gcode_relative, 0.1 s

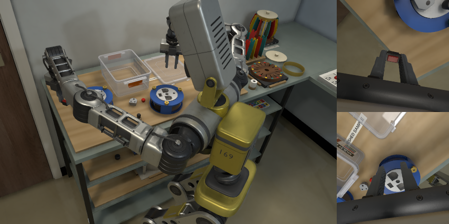R 370 -310 985, 0 0 -100, -89 -45 0, 30. L 608 126 944, 0 1 -100, -99 -17 0, 26. Base. Camera -172 693 1705, 35 -66 -66, -85 -52 7

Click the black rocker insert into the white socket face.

T2 G91 G1 X0.0 Y-0.1 Z0.4 A0.0 B0.0 C0.0 S0.0
